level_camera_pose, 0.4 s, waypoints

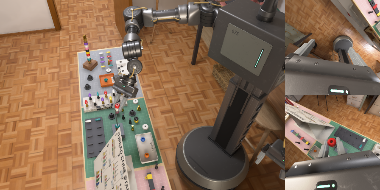R -121 909 748, -40 71 -58, -82 0 57, 24. L 424 758 347, 0 100 0, -63 0 78, 110. Camera 1160, 0 74 67, 100 0 0
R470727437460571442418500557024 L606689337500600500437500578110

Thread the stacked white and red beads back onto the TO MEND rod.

R466726442461571441417500556000
